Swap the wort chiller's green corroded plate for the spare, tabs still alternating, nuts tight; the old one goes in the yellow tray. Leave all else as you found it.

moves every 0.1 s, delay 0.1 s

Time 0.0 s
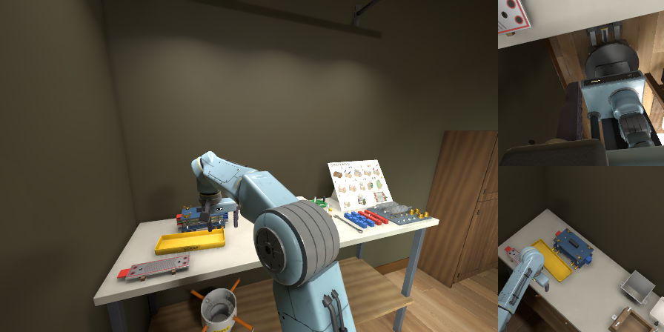C513 R470580371500600501596500527072e516540304

hold
R500497500
R500490500e500491500
R500482500e500482500
R500477500e500478500
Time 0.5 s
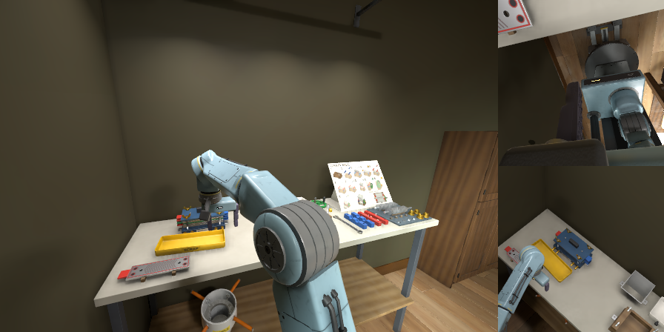C513 R470580371500600501596500527072e516542304

R500479500e500480500
R500483500e500480500
R500491500e500486500
hold
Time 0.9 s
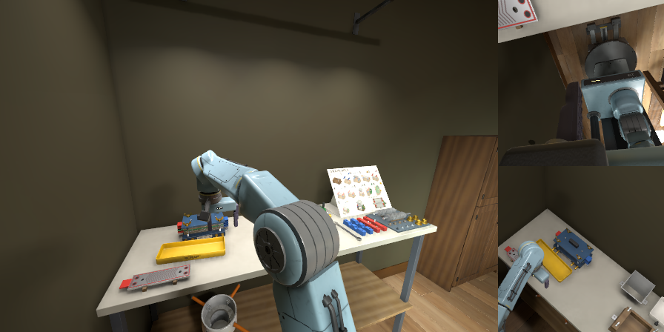C513 R470580371500600501596500527072e516541304

hold
hold
hold
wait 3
R500501500e500495500
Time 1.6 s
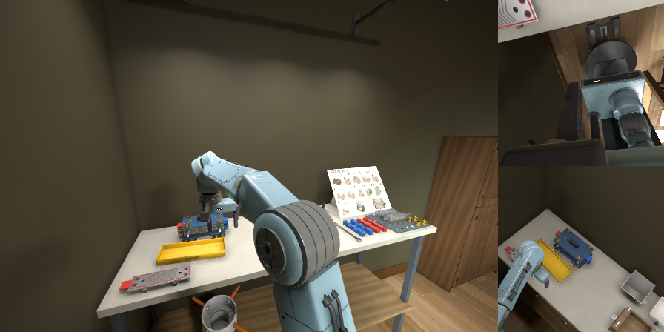C513 R470580371500600501596500527072e516540304

Re501492499
Re501491499
Re501491499
Re501488499
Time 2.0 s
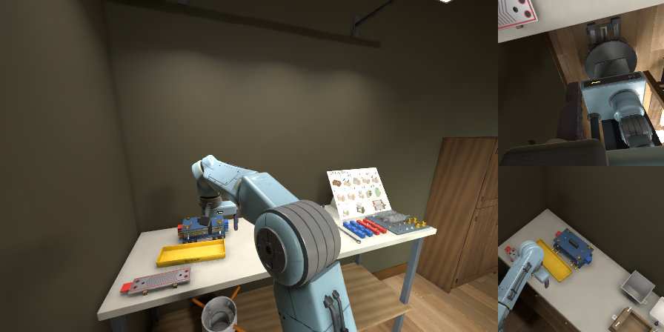C513 R470584371500600501596500527072e516541304

Re501486499
Re501485500
Re501485500
Re500483500
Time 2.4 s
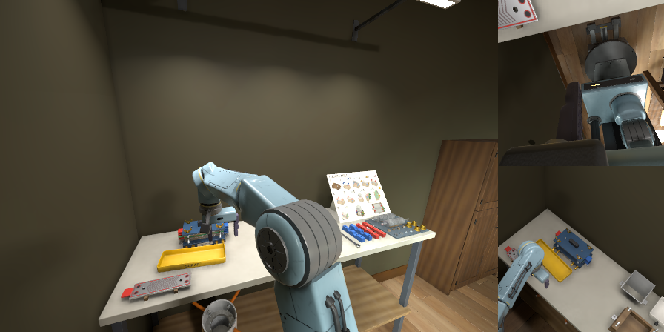C513 R470589371499600501596500527072e517541304

Re500481500
Re500480501
Re500481502
Re500481502
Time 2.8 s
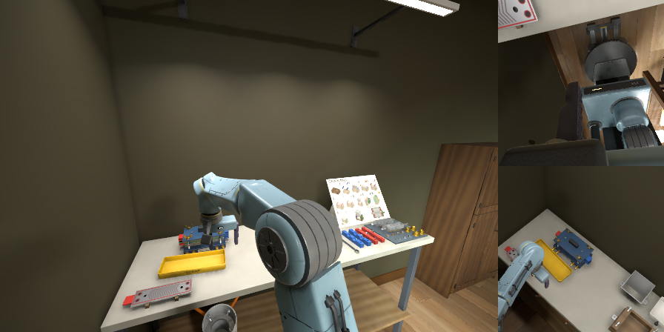C513 R470598371499600501596500527072e517541304

Re499481502
Re499480502
Re499481503
Re499481503
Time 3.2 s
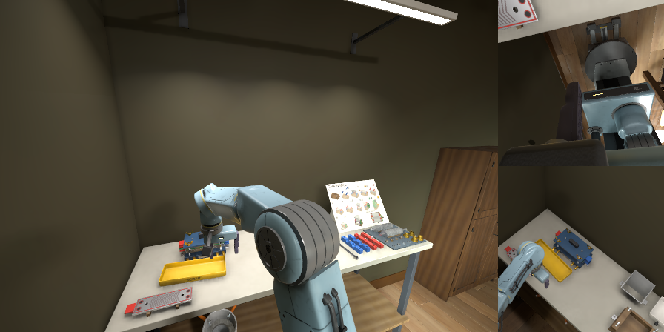C513 R470607371499600501596500527072e517542305

Re498481504
Re498481504
Re498482505
Re498482505
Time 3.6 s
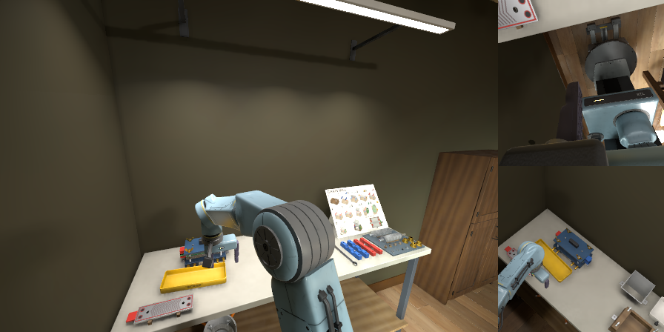C513 R470615371499600501596500527072e516543307

Re497482505
Re497482506
Re498483506
Re497483506
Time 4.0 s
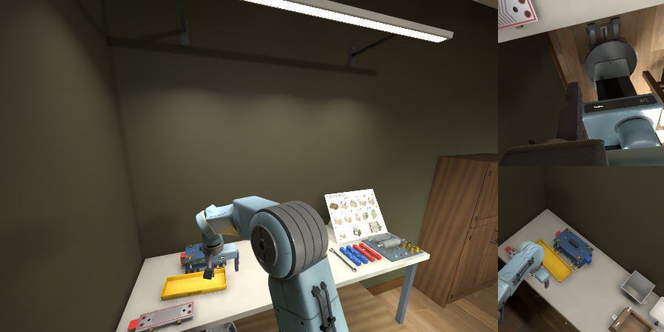C513 R470625371499600501596500527072e515544309

Re497483506
Re497484507
R501499500e497484507
Re496484507
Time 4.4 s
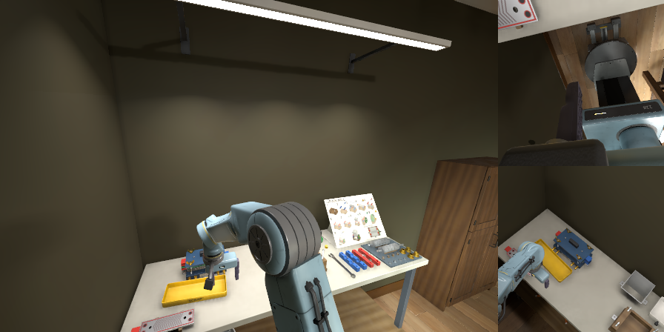C513 R470633371499600501596500527072e513546312

Re497487506
Re498491505
R500499500e498492504
Re498493503
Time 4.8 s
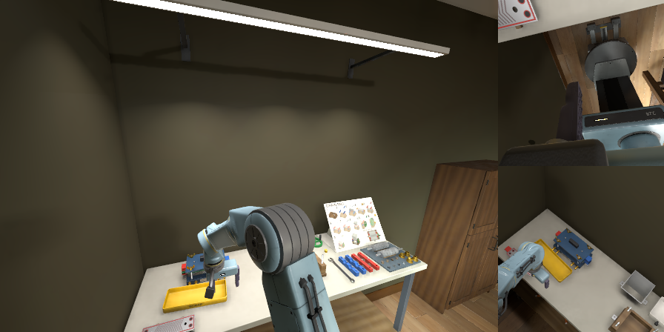C513 R470640371499600501596500527072e512547315

hold
Re499496502
hold
hold
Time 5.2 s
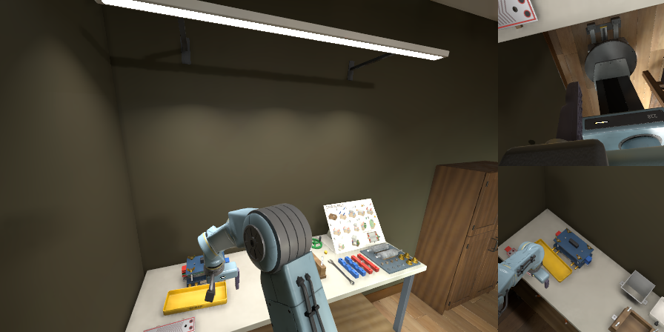C513 R470643371499600501596500527072e512548316

hold
hold
B502500500
B510500500
B525500500
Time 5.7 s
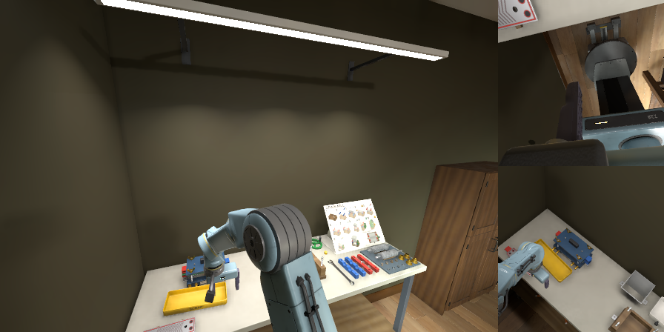C513 R470643371499600501596500527072e511547316

B540500500
B548500500
B547500500
B537500499
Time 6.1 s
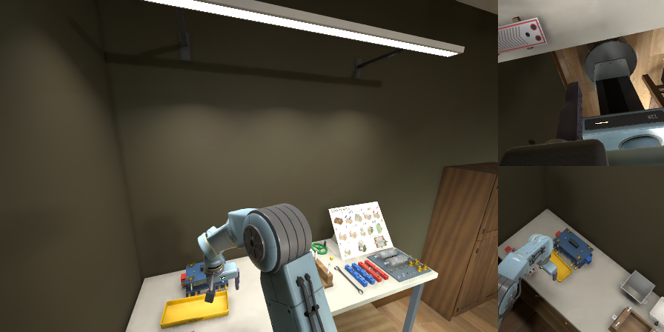C513 R470643371499600501596500527072e511547316

hold
hold
hold
hold
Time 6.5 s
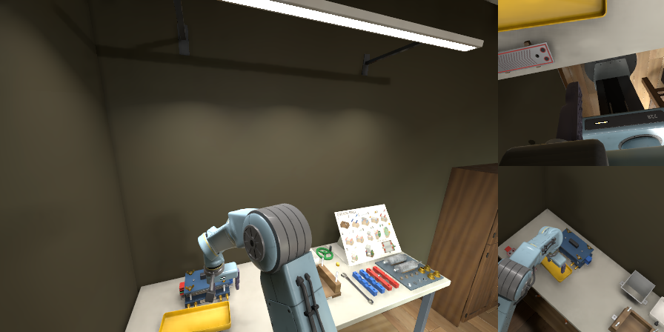C513 R470643372499600501596500527072e511547316

hold
hold
hold
hold
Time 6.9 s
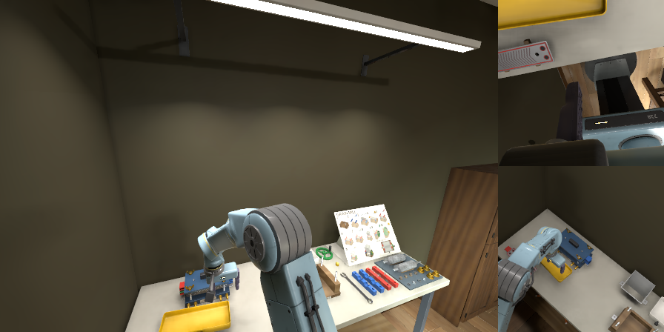C513 R470643371499600501596500527072e511547316

hold
R500504511500508500460
R500508523500517500460
R500513536499525500460
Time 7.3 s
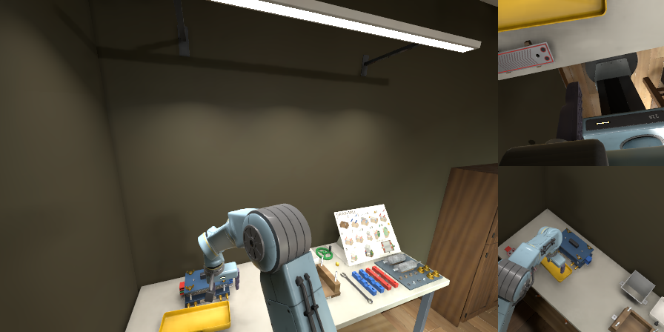C513 R470643373499600501597500523070e511548317

R499516544500532500465
R499518550500536500500
R500517550500536500500
R501517550500536500500
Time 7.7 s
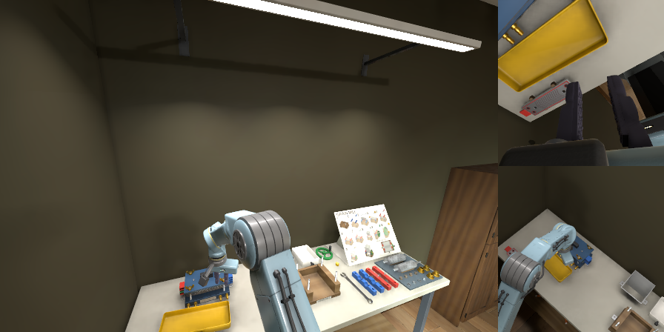C513 R470650391500600500598500478024e505558329

R500517548500535500500
R499514539500528499500
R500510527500520500500
R500504513501510500500
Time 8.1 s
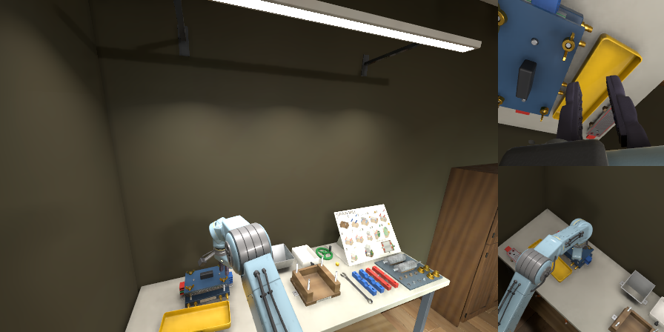C513 R470657411500600499575499434024e498574341

hold
hold
hold
R498510502
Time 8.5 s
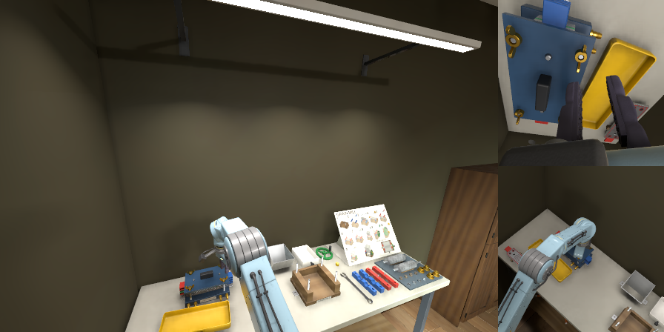C513 R470658414500600500569500428024e497577343

R496520504
R496528505
R496528504
R498524502
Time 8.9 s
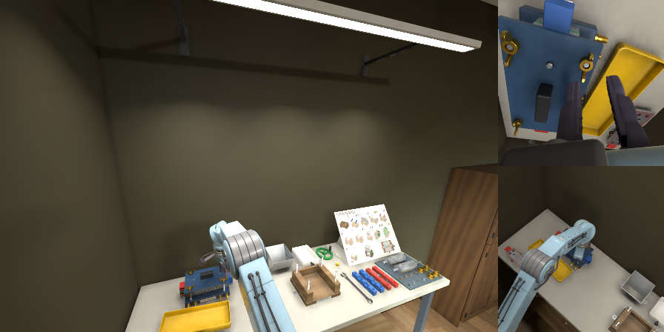C513 R469665415500600500569500428024e496581345

R499519500500499500488
R501510499500497500500
R502503498500493500500
R501500498500481501500
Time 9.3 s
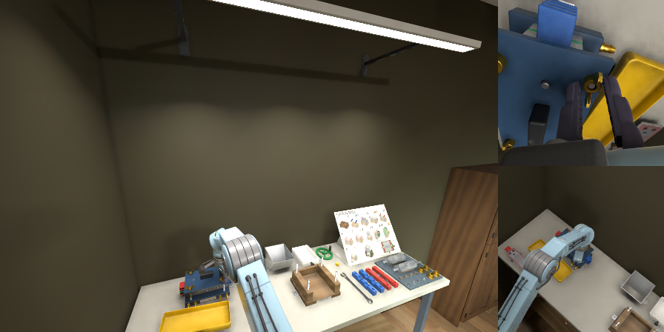C513 R468673416500600500571500429018e495586348

R499500499500470501500
R499500498500464500500
R499500497500463500495
R500500497500463500500
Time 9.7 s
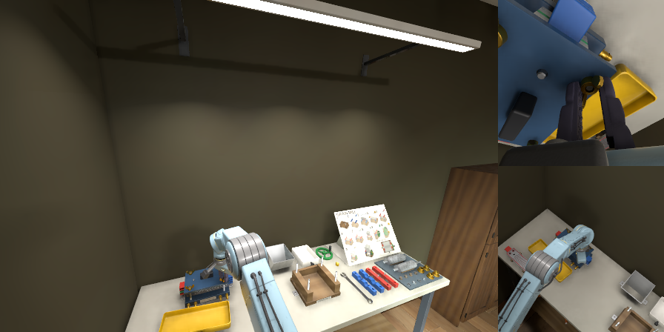C513 R468673415500600500592500461016e498585348

R500500497500463500500
R500500498500464500500
R500500498499467500522
R500500499500478500500
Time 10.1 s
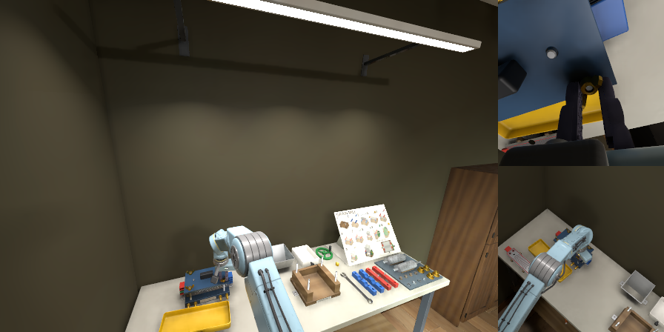C513 R468673414500600500599500514016e502584350

hold
hold
hold
hold
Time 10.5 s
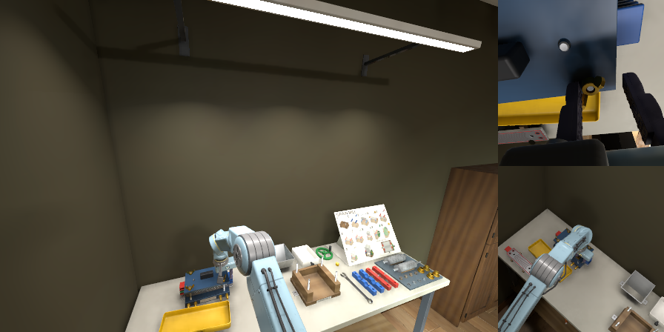C513 R468673414500600500595500533038e503584350

hold
hold
R505500491
R510500485
R517500490
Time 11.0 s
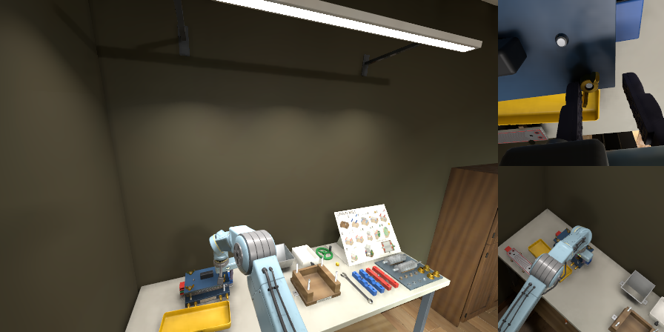C513 R469674411500600500595500532038e504583349

R520499503
R514500514
R506500520
R495500521
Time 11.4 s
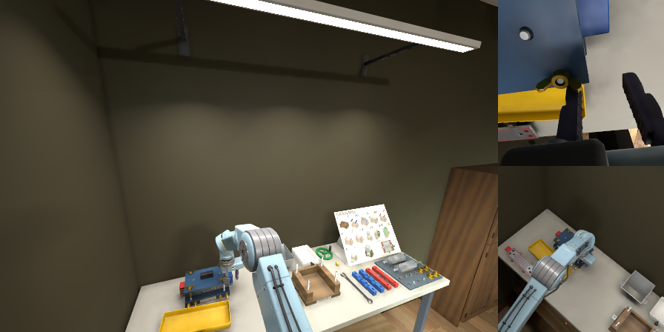C513 R475673414500600500595500532038e507580350

R488500519
R481501509
R479500496
R485499486
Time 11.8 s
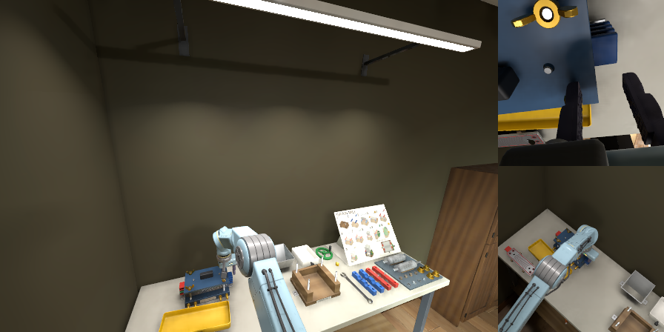C513 R470673419500600500595500532038e504588353

R494500479
R504500478
R511500480e512482494
R518499491499500500500e515488498
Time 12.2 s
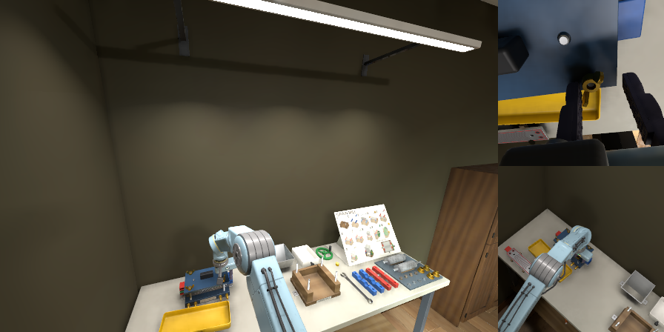C513 R469673411500600501595500532038e503582349

R522499504
R515500514
R506500520
R496500522
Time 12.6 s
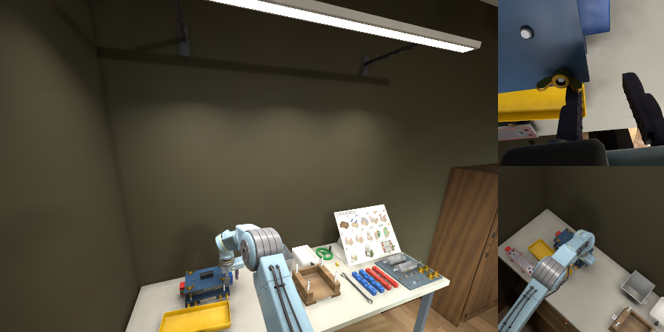C513 R475673414500600500595500532038e508581350

R488500519
R481500508
R478500496
R484500486
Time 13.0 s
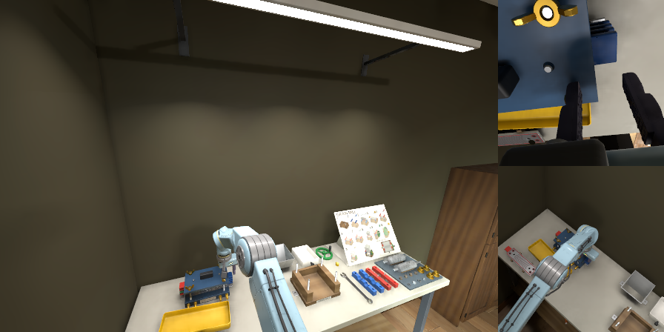C513 R470673419500600500595500533038e505588353

R494500479
R505499479
R512499481
R519500491
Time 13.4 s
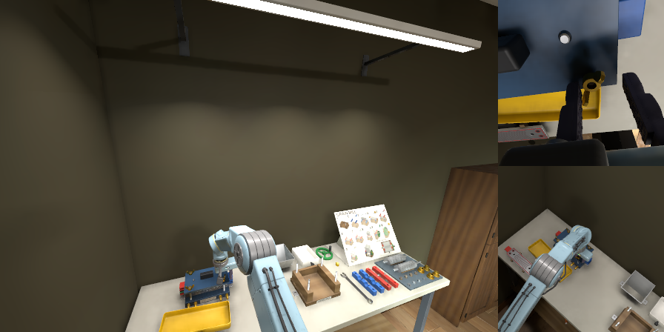C513 R469673411500600500595500532038e504583350

R521500503
R515500514
R507500521
R496500522
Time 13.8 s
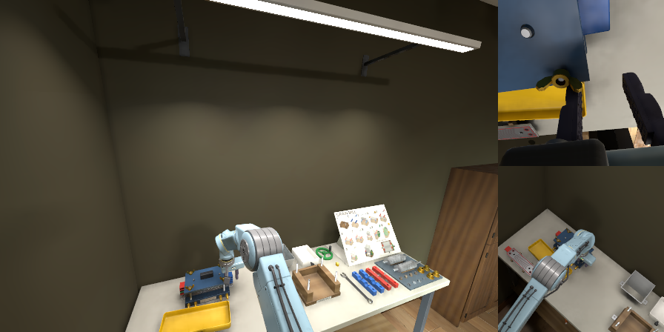C513 R475673414500600500595500532038e508580350

R488500519
R481500509
R478500497
R485499486
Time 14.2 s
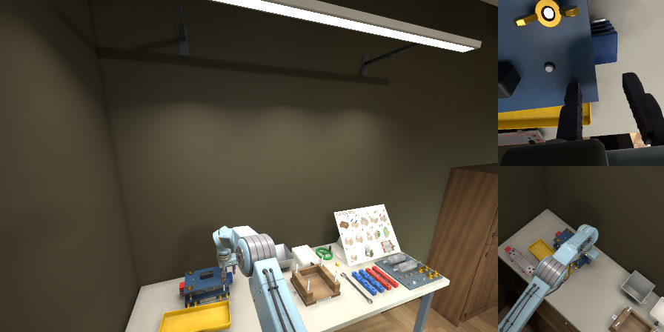C513 R470673419500600500595500532038e505588353

R494500479
R505499478
R513500481
R520500492
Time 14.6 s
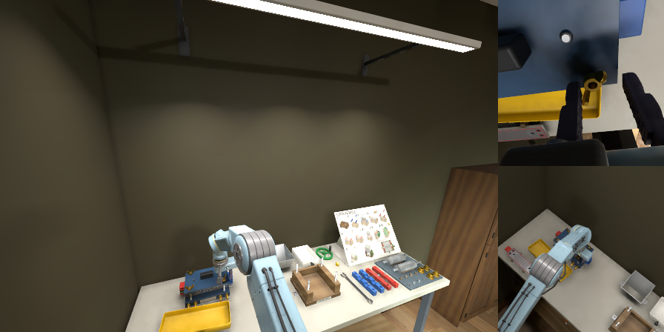C513 R469673411500600500595500533038e503582349

R521500503
R514500514
R506499521
R496500522
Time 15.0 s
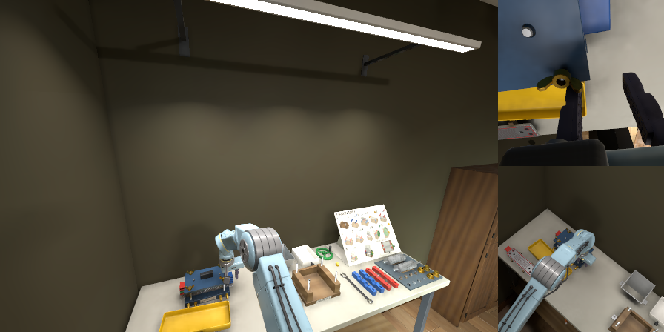C513 R475672413500600500595500532038e507580350

R488500520
R481500509
R479500497
R485500486
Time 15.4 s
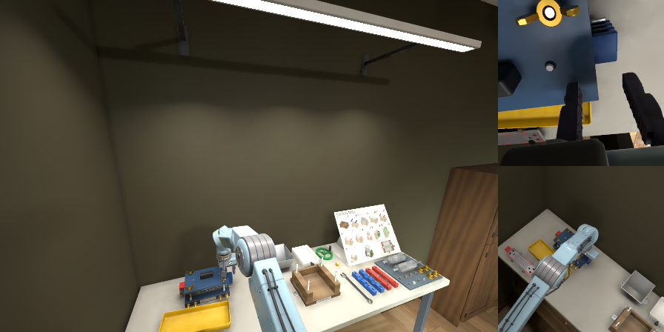C513 R470672419500600500595500532038e504587353

R493500480500500500496
R501499487
R504500496
hold
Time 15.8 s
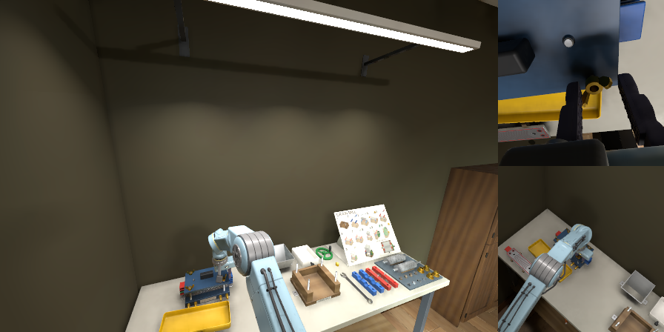C513 R468672414500600500595500532034e503584350

hold
R500499500500500500466
hold
hold
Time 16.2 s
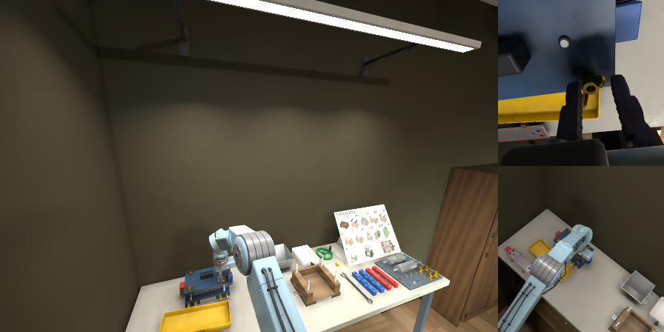C513 R468672413500600500595500532022e503583350

hold
hold
hold
hold
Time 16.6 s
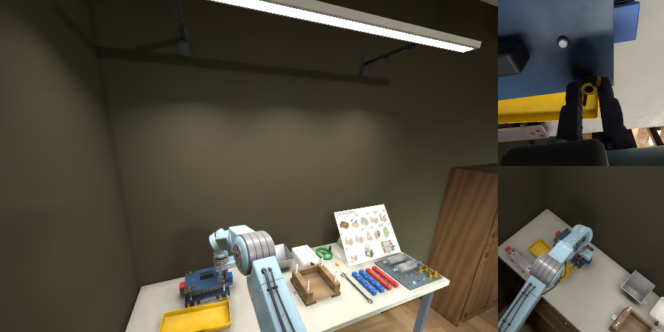C513 R468672414500600500595500532015e503583350

R499498500
R499495500
R499491500
R500489500
R501493500
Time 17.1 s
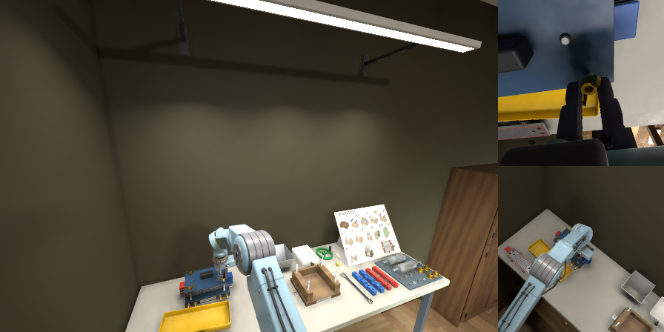C513 R468670414500600500595500532015e503582349

R501497500
hold
hold
R509500492
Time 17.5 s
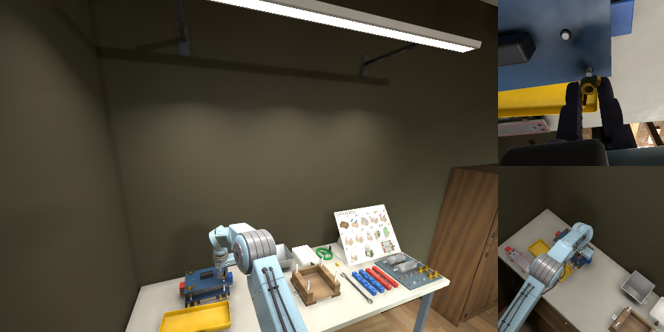C513 R468668414500600500595500532015e503581349

R517501485
R519501485500499500500
R517505486e515488496
R520511484500499500500e515489497
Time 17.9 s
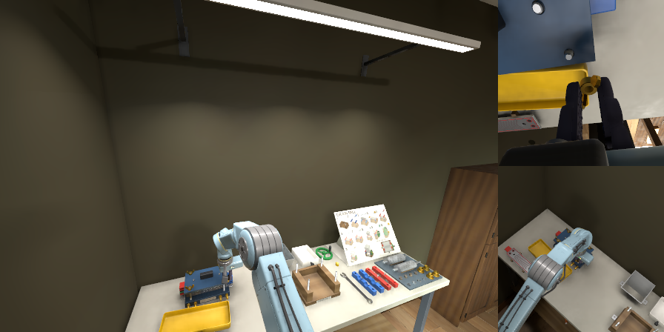C513 R474669408500600500594500533015e507576347

R525517480
R529525476500499500500
R532531473
R533532473500499500500
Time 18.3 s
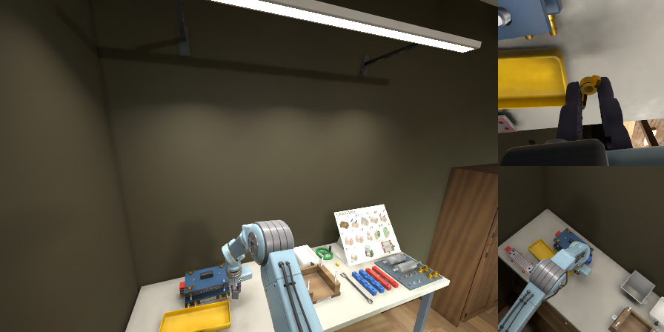C513 R486678399500600500594500534015e513572345

R531531474
R523526481500499500500
R514521488
R506515495
